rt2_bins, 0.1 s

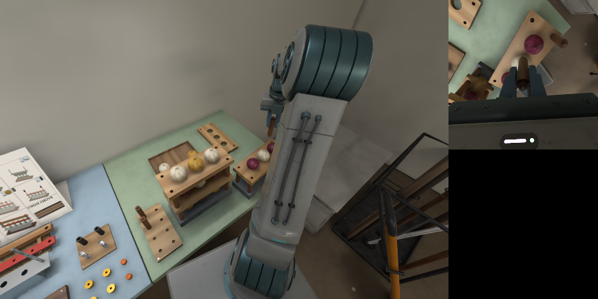R 453 -295 292, -1 1 -100, -55 -84 0, 18. Base. Camera -4 117 771, 62 -28 -73, -41 -91 0

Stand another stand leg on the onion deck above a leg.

0 135 117 116 128 128 128 234 128 128 128
